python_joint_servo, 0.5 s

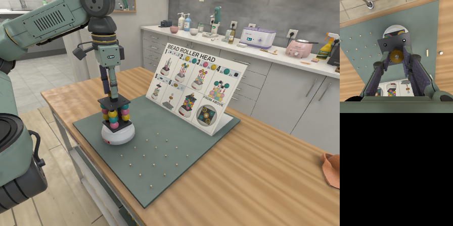R joints -77 107 53 117 55 112 150, 548 79 206, 0 0 -100, 39 92 0, 29. Torso joints 603. Base. Camera 241 -349 470, 69 44 -57, 57 -82 6
arm.servo_j([-1.344, 1.872, 0.926, 2.047, 0.966, 1.954, 2.616])
arm.gripper.move(0.029)
torso.move(0.603)
base.move(0.000, 0.000, 0.000)

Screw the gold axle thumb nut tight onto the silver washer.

arm.servo_j([-1.346, 1.870, 0.928, 2.052, 0.968, 1.951, 2.615])
arm.gripper.move(0.042)
